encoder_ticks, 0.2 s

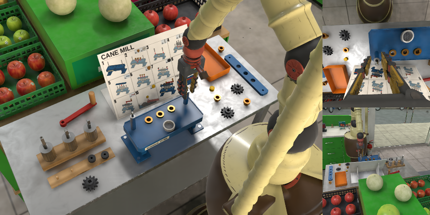R joints 2 11 37 107 0 25 0, 480 -13 181, -1 0 -100, 3 100 0, 34. Torso joints 310. Base. Camera -171 591 1233, 48 -36 -80, -56 -83 3
2069,2171,2473,3268,2049,2331,2049,34,310,0,0,2048

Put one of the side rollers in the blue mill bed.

2054,2126,2444,3284,2056,2382,2086,39,310,0,0,2048
